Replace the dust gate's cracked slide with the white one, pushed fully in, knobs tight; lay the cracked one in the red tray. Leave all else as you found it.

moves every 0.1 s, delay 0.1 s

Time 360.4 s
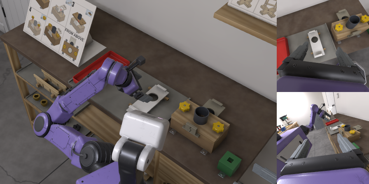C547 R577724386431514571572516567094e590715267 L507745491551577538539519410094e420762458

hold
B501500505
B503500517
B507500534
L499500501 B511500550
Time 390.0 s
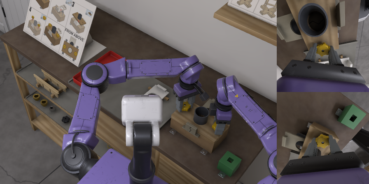C547 R577771464500600500504500400040e603712385 L547772490500600500415500447040e464718476

R500500500500421500500 L501500499500420500500e501511503
R500500500500420500500 L501500499500420500500
R500500500500420500500 L501500499500420500500
R500500500500420500500 L501500499500420500500
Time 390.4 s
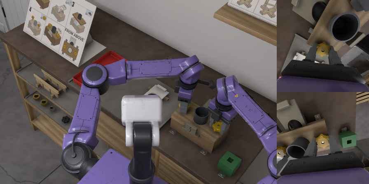C547 R577771464500600500577500436040e603711385 L547772490500600500481500402040e464721477

R500500500500420500500 L501500499500420500500
R500500500500420500500 L501500499500419500500
R500500501500420500500 L500500499500419500500
R500500501500420500500 L500500500500419500500
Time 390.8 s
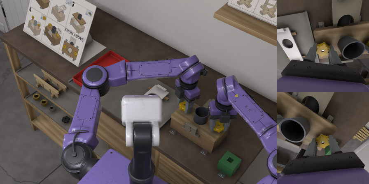C547 R577771464500600500599500514040e603711385 L547771490500600500560500420040e464723478

R499500501500421500500 L500500500500420500500
R499500501500421500500 L500500500500420500500
R499500500500421500500 L501500499500420500500e501512502
R499500500500420500500 L501500499500419500500
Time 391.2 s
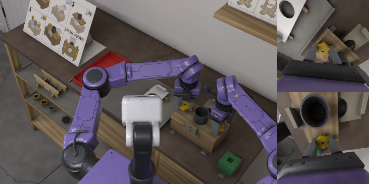C547 R577771464500600500556500583040e602711385 L547771490500600500600500492040e465726478

R499500500500420500500 L501500499500420500500
R499500500500420500500 L501500499500420500500
R499500500500425500500 L500500499500425500500
R499500500500446500500 L500500500500445500500
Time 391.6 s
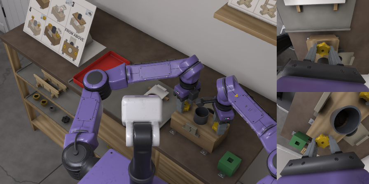C547 R577771465500600500476500597040e602710385 L547771490500600500573500568040e465729479

R499500500500468500500
L500500500500486500500
hold
hold
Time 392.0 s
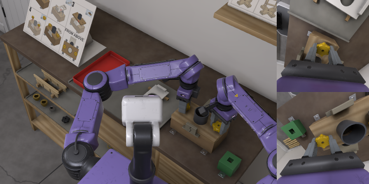C547 R577771465500600500442500582040e602710385 L547771490500600500543500590040e465731479

hold
R499500500500500500514 L500500500500500500514
hold
hold
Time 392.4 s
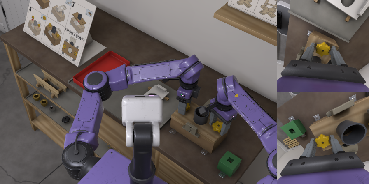C547 R577771465500600500442500581054e602710385 L547771490500600500542500591054e465731479

hold
R500500499500506500500 L500499499500505500500
R500500499500526500500 L500499499500525500500
R500500499500548500500 L500500499500548500500e499494499
R500499500500566500500 L500500500500566500500
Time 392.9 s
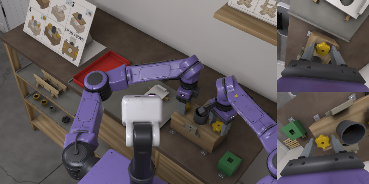C547 R577771464500600500447500585054e602710385 L547771490500600500547500588054e465731479

R500499500500575500500 L500500500500575500500
R500499500500578500500 L500500500500578500500
R500500500501579500500 L500499500500579500500
R500500500501579500500 L500500500500579500500
